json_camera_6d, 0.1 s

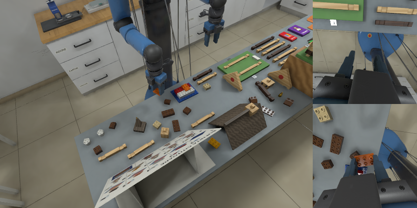R 8 -73 866, 10 59 80, -74 -49 46, 41. L 315 -358 971, 11 59 80, -92 37 -15, 50. Base. Camera 750, -11 -59 -80
{"right": {"position": [0.008, -0.073, 0.866], "rotation": [-0.662, 0.638, -0.394, -0.743, -0.490, 0.456], "gripper": 0.041}, "left": {"position": [0.315, -0.358, 0.971], "rotation": [0.388, 0.717, -0.579, -0.916, 0.372, -0.153], "gripper": 0.050}, "base": [0.000, 0.000, 0.000]}

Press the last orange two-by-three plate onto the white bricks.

{"right": {"position": [0.053, -0.087, 0.879], "rotation": [-0.769, 0.558, -0.311, -0.630, -0.582, 0.513], "gripper": 0.001}, "left": {"position": [0.315, -0.358, 0.971], "rotation": [0.388, 0.717, -0.579, -0.916, 0.371, -0.154], "gripper": 0.050}, "base": [0.000, 0.000, 0.000]}
